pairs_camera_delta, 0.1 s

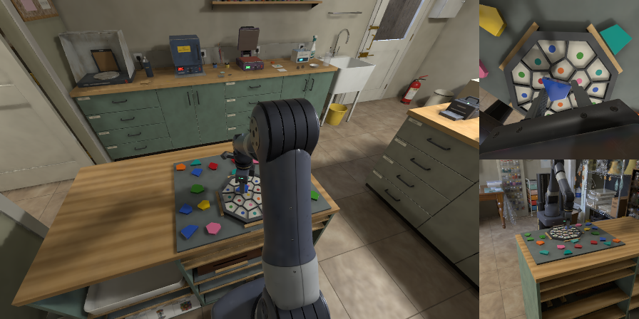R 16 112 786, 0 75 66, 17 -65 74, 48. Base. Camera 1532, 0 -75 -66

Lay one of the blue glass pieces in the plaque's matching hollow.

position x=-50 y=-9 z=+20 rotation rx=+0.2 ry=-8.2 rz=-6.6 grip=-4 | base forward=+0 left=+0 turn_left=+0.0
